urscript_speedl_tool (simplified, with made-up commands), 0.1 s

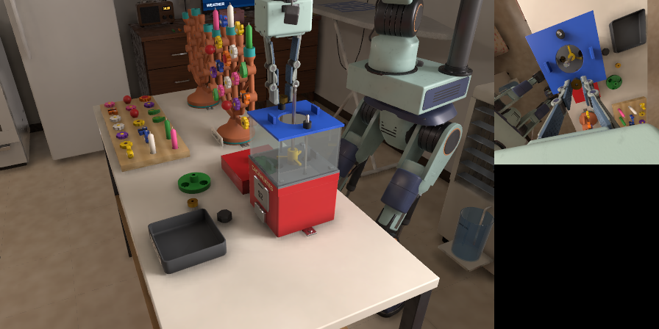R 64 304 813, 0 100 -1, -93 0 -36, 23. Base. Camera 578, -1 51 86, 100 3 0

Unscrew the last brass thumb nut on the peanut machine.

speedl(in_tool([0.000, 0.000, 0.000, 0.02, 0.00, -2.02]), a=5)
rq_move(233)
set_base([0.000, 0.000, 0.00])
